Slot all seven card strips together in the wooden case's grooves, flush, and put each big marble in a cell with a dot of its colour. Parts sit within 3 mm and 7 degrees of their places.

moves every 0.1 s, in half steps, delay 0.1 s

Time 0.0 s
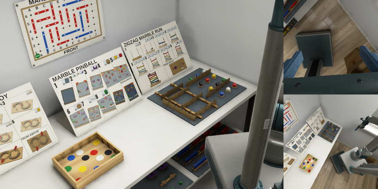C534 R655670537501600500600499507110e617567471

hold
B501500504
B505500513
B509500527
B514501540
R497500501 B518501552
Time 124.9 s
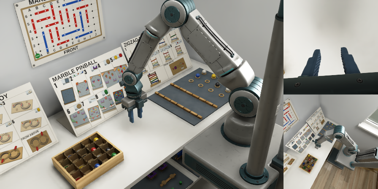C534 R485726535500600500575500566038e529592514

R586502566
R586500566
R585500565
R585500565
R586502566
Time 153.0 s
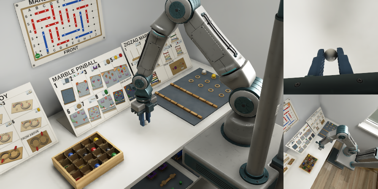C534 R486725519500600501575500566023e524590503

R410500437
R410502437e459526468
R411500435
R410500437
R410502437
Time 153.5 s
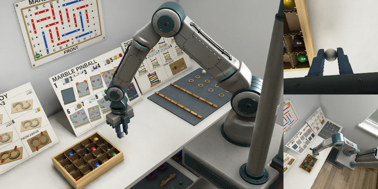C534 R461725501501600500575499566023e512597492

R412506438
R429510448
R448514462
R474510482
R491504495
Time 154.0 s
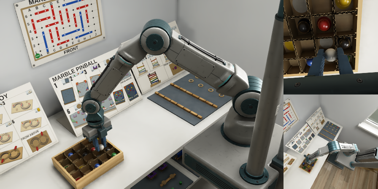C534 R442728488501600500575499566023e503607485

hold
hold
hold
R499512502
R497522505
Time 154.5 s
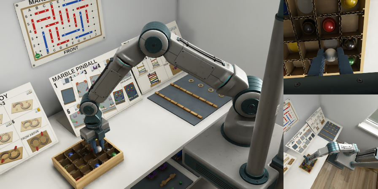C534 R442728488500600500575500566023e503607485

R497518505
R499506502499500502510
R503500499499500502508
R500498500500500500500
hold
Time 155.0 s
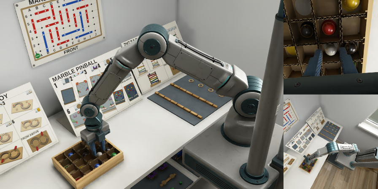C534 R441732488500600500575500566031e502609486

R503496502
R513480513
R527464525500500500507
R548470548
R567484568
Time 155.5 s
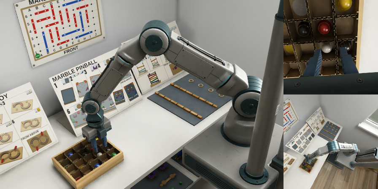C534 R445726492500600500575500566038e507603489

R576494576
R577498577
R577500577
R576502579
R577502577
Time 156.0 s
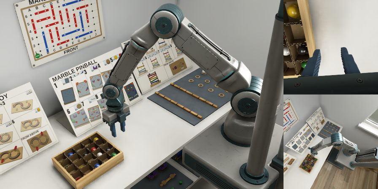C534 R466725513500600500575500566038e518595502

R577500577
R577500577
R575500578
R575500578
R577502577
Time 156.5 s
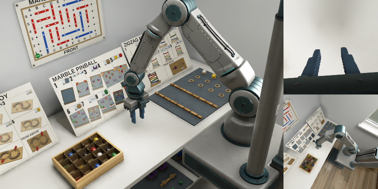C534 R487726534500600499575500566038e530592515

R577502577502500501500
R577500577
R576500579
R576500579
R576502576
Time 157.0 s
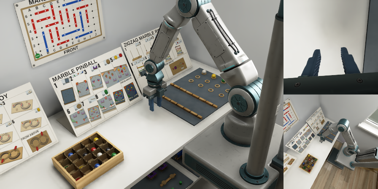C534 R508726555500600500575500566038e544591527

R576500576e559508545
R577500577
R577502577
R575502578
R575500578
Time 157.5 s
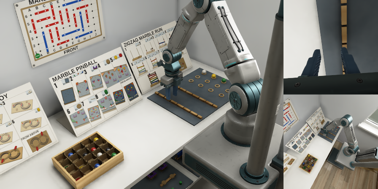C534 R529726576500600500575500566038e560594538

R577500577
R577500577
R577500577
R576502579
R575502578
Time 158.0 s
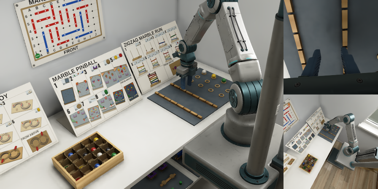C534 R551726597500600500575500566038e575601547

R576500576
R577500577
R577502577
R576502576
R576500576
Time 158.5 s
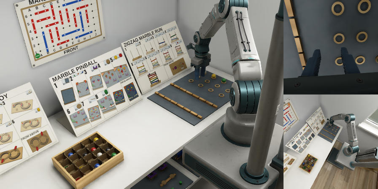C534 R572727618500600499575500567038e587611554

R577502577
R574506575
R560514559
R543518542
R522514522
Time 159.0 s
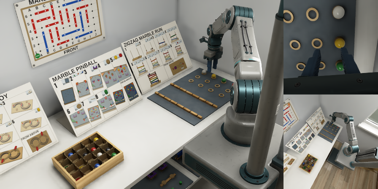C534 R590729636500600499575500566038e595628561

R506504506502500501500
hold
R500498500
R499504502
R500518500
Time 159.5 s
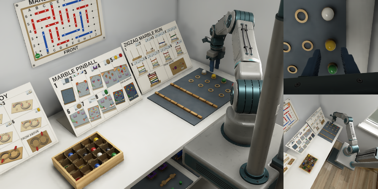C534 R592730638500600500575500566038e595629561

R501534498
R501542498
R500540500
R500528500
R498520499
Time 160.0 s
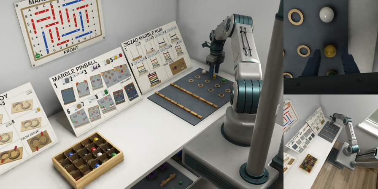C534 R592739638500600500575500567038e595635563

R500510500
hold
hold
R500500500500500500462
hold
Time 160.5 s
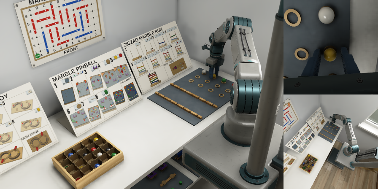C534 R592741638500600500575500567038e595636563

hold
hold
R500494500
R498468499
R494440494
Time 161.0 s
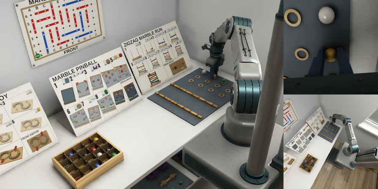C534 R592740638500600500575500567023e595634563

R478426475e497428477
R455430454e491414469
R436454436
R423480426
R421496422
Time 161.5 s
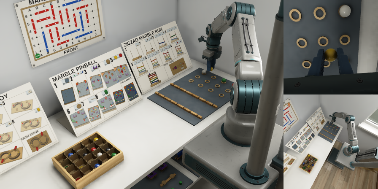C534 R581725627500600500575500566023e590613555

R419498421
R420500419
R422500420498500499500
R421500422
R421500422
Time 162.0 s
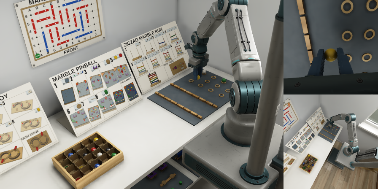C534 R559724606500600500575500566023e577601547

R422502420
R422502420
R421500422
R421500422
R421500422
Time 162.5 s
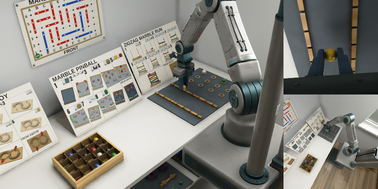C534 R538725584500600500575500566023e563594539

R422502420
R422500420
R421500422
R421500422
R421500422
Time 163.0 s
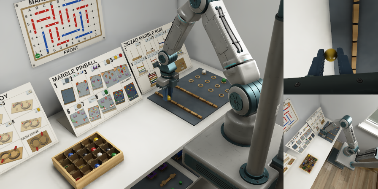C534 R516725563500600500575500566023e547591528

R422502420
R422502420e450502463
R422500420
R421500422
R421500422
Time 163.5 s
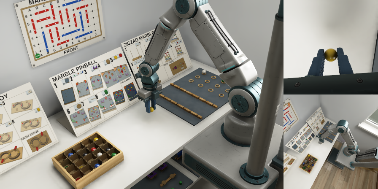C534 R494725541500600500575500566023e532591517

R422500420
R422500420
R424502421
R423502423
R421500422
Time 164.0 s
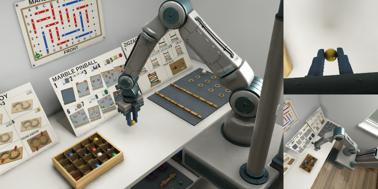C534 R472725520500600500575500566023e519595503

R422500420
R421500422
R423500423
R421500422498500499500
R422500420
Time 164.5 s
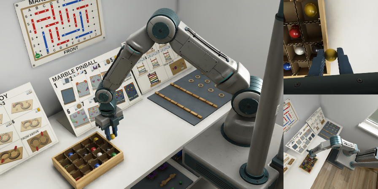C534 R451725498500600500575500566023e508602490

R422502420
R423502423
R426504425
R439510438
R455516454
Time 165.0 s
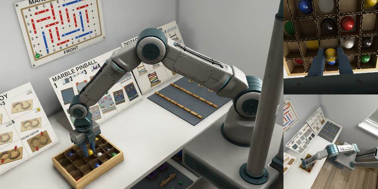C534 R430726477501600500575500566023e498614478

R476512478
hold
R500498500
hold
R500502500
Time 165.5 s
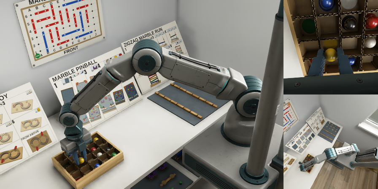C534 R425728473500600500575500566023e496618476

R498512503
R497522505
R497516505
R499506502500500500510
R500500500500500500508
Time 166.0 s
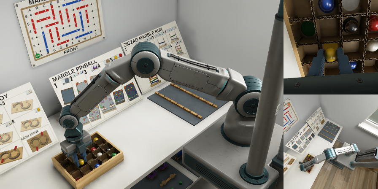C534 R425732474500600500575500566023e495620477

hold
hold
R503496502
R513480510
R528464524500500500507
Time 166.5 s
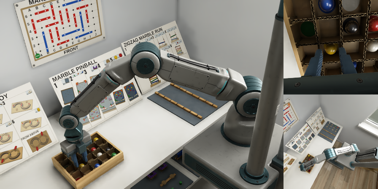C534 R425731474500600500575500566031e496618477

R550468544
R572482562e537442543
R582494570500500500500e539446547
R582498570e539454544
R583500568
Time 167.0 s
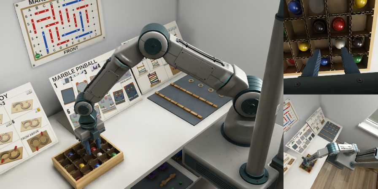C534 R442726489500600500575500566038e506604487

R582500570
R583500571
R582500570
R582502570
R582502570
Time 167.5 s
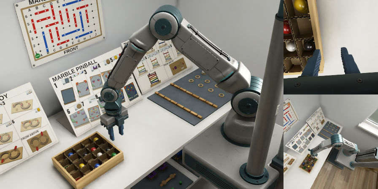C534 R464726507500600500575500566038e517595499

R582500570
R583500571
R582500570
R582500570
R582500570
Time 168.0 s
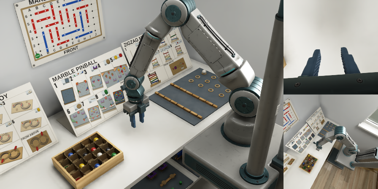C534 R487726526500600499575500566038e529590511

R582500570502500501500
R582502570
R582500570
R581500572
R582500570
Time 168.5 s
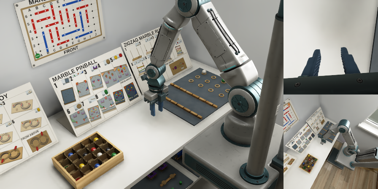C534 R510726546500600500575500566038e543589523

R582502570
R582502570
R583500571
R583500571e567508536
R582500570e567510536
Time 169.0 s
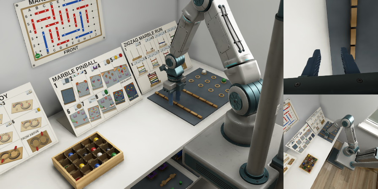C534 R532726565500600500575500566038e560590534

R582500570
R582500570
R582500570
R582500570
R582500570
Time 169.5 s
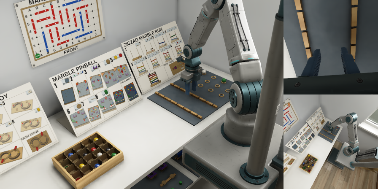C534 R555726584500600500575500566038e577594542

R582502570
R582502570
R582500570
R582500570
R583500568
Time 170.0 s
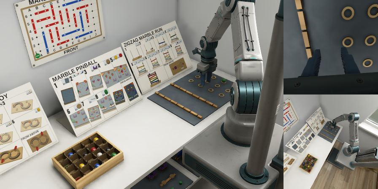C534 R577727603500600499575500566038e592602548

R583502568
R582502570
R578506568
R563514554
R546518537
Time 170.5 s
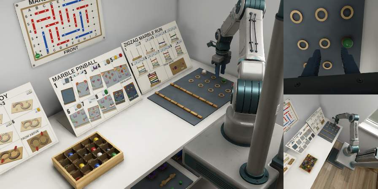C534 R599728622500600499575500566038e603615554

R522512518
R508504507
hold
R498500499502500501500
hold
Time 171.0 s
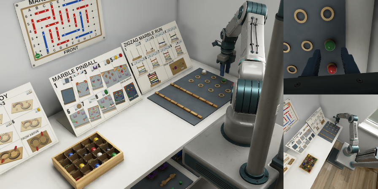C534 R604730625500600500575500566038e605618555

R500498500
hold
hold
R498518499
R499536497
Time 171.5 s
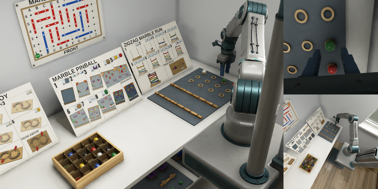C534 R604731625500600500575500566038e605619555

R501544498
R501540498
R500530500
R500520500
R500510500
